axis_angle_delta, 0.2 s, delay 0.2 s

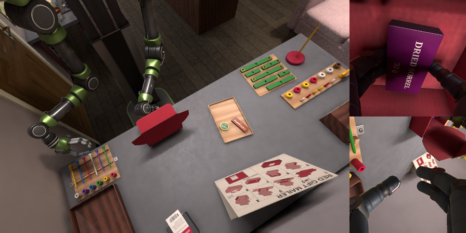R 420 -405 971, 47 75 -46, -36 64 68, 24, tips 0 -21 145, 12 20 146, -12 20 147. L 444 17 803, 18 0 -98, 0 100 0, 52, tips 0 35 145, 12 -33 147, -12 -35 147. Base. Camera 887 -32 1813, -41 11 -91, 50 86 -11

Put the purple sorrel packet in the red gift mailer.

right position: 0.0 0.0 0.0; rotation: -0.37 -0.93 -0.04 0.1; gripper: 2.4; thumb: 0.0 0.0 0.0; index: 0.0 0.0 0.1; middle: 0.0 0.0 0.0
left position: 0.1 0.1 0.0; gripper: 5.1; thumb: 0.0 0.1 0.0; index: 0.0 -0.1 0.0; middle: 0.0 -0.1 0.0
base: 0.0 0.0 0.0
